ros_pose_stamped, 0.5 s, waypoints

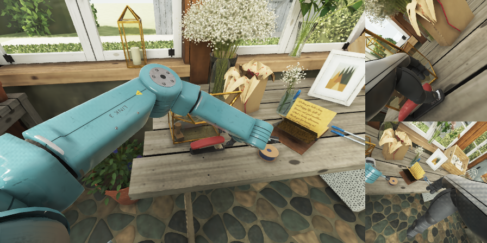R 461 -129 1179, 0 0 -100, 100 0 0, 96, tips 15 -12 123, 21 106 124, 4 106 125. L 654 188 823, 17 22 -96, -64 -72 -27, 45, tips 15 -17 124, 21 -77 125, 4 -77 125. Camera 183 52 1267, 62 47 -62, 60 -80 0
right_pose: {position: {x: 0.4612, y: -0.1289, z: 1.1789}, orientation: {x: -0.707, y: -0.707, z: 0.000, w: 0.000}}
right_gripper: {position: 0.0960}
right_thumb: {thumb_x: 0.0150, thumb_y: -0.0120, thumb_z: 0.1231}
right_index: {index_x: 0.0212, index_y: 0.1056, index_z: 0.1243}
right_middle: {middle_x: 0.0040, middle_y: 0.1063, middle_z: 0.1253}
left_pose: {position: {x: 0.6539, y: 0.1884, z: 0.8227}, orientation: {x: -0.926, y: 0.351, z: -0.040, w: 0.132}}
left_gripper: {position: 0.0454}
left_thumb: {thumb_x: 0.0147, thumb_y: -0.0168, thumb_z: 0.1242}
left_index: {index_x: 0.0209, index_y: -0.0773, index_z: 0.1254}
left_middle: {middle_x: 0.0036, middle_y: -0.0770, middle_z: 0.1248}

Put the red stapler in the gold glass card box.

left_pose: {position: {x: 0.6370, y: 0.2054, z: 0.8131}, orientation: {x: -0.927, y: 0.356, z: -0.066, w: 0.099}}
left_gripper: {position: 0.0455}
left_thumb: {thumb_x: 0.0148, thumb_y: -0.0168, thumb_z: 0.1242}
left_index: {index_x: 0.0208, index_y: -0.0770, index_z: 0.1253}
left_middle: {middle_x: 0.0037, middle_y: -0.0771, middle_z: 0.1248}
